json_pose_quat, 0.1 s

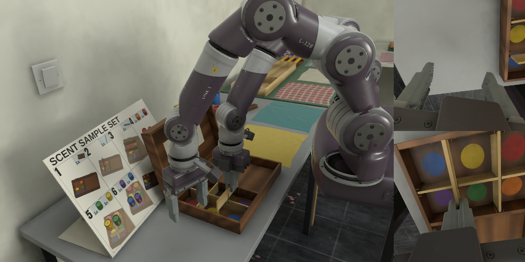R 359 130 74, 1 0 -100, 99 -15 1, 3. L 405 321 134, 0 0 -100, -47 -88 0, 75. Base. Camera 113 870 650, 38 -81 -45, -92 -39 -6
{"right": {"position": [0.359, 0.130, 0.074], "rotation": [0.002, 0.757, 0.653, 0.002], "gripper": 0.003}, "left": {"position": [0.405, 0.321, 0.134], "rotation": [0.002, 0.970, -0.242, 0.002], "gripper": 0.075}, "base": [0.000, 0.000, 0.000]}

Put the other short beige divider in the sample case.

{"right": {"position": [0.358, 0.129, 0.072], "gripper": 0.000}}
